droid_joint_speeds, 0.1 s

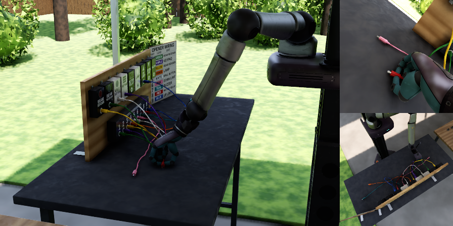R joints -62 84 -28 92 -6 -27 66, 485 312 -6, -2 17 -99, 98 18 1, 0, tips 18 36 105, 19 56 107, 7 44 65, -9 41 58, -21 40 53. Torso joints 903. Base. Camera 82 1642 645, 26 -92 -31, -96 -27 0

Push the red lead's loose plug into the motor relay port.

[-0.04, -0.28, 0.03, 0.22, 0.12, 0.24, 0.09, 1.00, 0.000, 0.000, 0.000, 0.000, 0.000, 0.000, 0.000, 0.010, 0.003, -0.009, 0.007, -0.014, 0.000, 0.000, 0.000, 0.001, 0.000, 0.000, 0.00]
